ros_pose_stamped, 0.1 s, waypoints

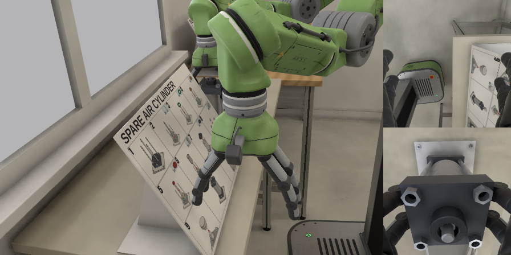R 483 43 935, -2 -1 -100, -99 12 2, 53, tips 19 -34 140, 18 35 139, -18 35 139, -18 -35 139. L 371 610 983, 0 0 -100, 98 -18 0, 126, tips 18 74 147, 18 -74 147, -18 -74 147, -18 74 147. Base. Camera 357 1086 1339, 17 -88 -44, -99 -15 -8
right_pose: {position: {x: 0.4834, y: 0.0433, z: 0.9354}, orientation: {x: 0.662, y: -0.750, z: -0.005, w: 0.011}}
right_gripper: {position: 0.0534}
right_thumb: {thumb_x: 0.0190, thumb_y: -0.0344, thumb_z: 0.1396}
right_index: {index_x: 0.0184, index_y: 0.0350, index_z: 0.1388}
right_middle: {middle_x: -0.0184, middle_y: 0.0352, middle_z: 0.1393}
right_ring: {ring_x: -0.0184, ring_y: -0.0350, ring_z: 0.1391}
left_pose: {position: {x: 0.3710, y: 0.6100, z: 0.9826}, orientation: {x: 0.767, y: 0.642, z: 0.000, w: 0.002}}
left_gripper: {position: 0.1261}
left_thumb: {thumb_x: 0.0184, thumb_y: 0.0740, thumb_z: 0.1466}
left_index: {index_x: 0.0184, index_y: -0.0741, index_z: 0.1465}
left_middle: {middle_x: -0.0184, middle_y: -0.0741, middle_z: 0.1465}
left_ring: {ring_x: -0.0184, ring_y: 0.0741, ring_z: 0.1465}
base: {forward: 0.0000, left: 0.0000, turn_left: 0.000}

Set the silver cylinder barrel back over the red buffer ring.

right_pose: {position: {x: 0.4834, y: 0.0433, z: 0.9294}, orientation: {x: 0.662, y: -0.750, z: 0.001, w: 0.005}}
right_gripper: {position: 0.0386}
right_thumb: {thumb_x: 0.0185, thumb_y: -0.0106, thumb_z: 0.1289}
right_index: {index_x: 0.0204, index_y: 0.0020, index_z: 0.1268}
right_middle: {middle_x: -0.0164, middle_y: 0.0022, middle_z: 0.1273}
right_ring: {ring_x: -0.0164, ring_y: -0.0030, ring_z: 0.1281}
left_pose: {position: {x: 0.3705, y: 0.6097, z: 0.9825}, orientation: {x: 0.768, y: 0.640, z: 0.000, w: 0.004}}
base: {forward: 0.0000, left: 0.0000, turn_left: -0.001}
